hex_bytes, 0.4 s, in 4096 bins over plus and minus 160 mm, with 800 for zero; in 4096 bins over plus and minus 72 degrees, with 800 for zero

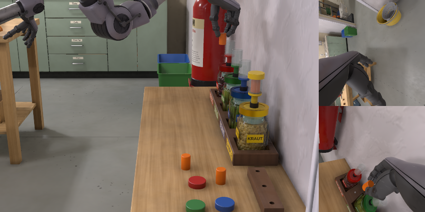R 204 245 1434, 0 100 0, 89 0 45, 17, tips 15 29 124, 22 62 125, 5 61 126, -12 41 59, -27 39 54. L -559 327 1740, -68 73 3, -46 -39 -80, 96, tips 15 12 123, 26 -105 124, 5 -106 125, -16 -106 122, -40 -102 103. Base. Camera 507, 0 33 95, 100 0 0

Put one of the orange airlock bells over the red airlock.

9DBA9F7AA8037FB6D1FB5800800800800800800800800800800800800800800800800800800800800800000800800800800800800800800800800800800800800800800800800
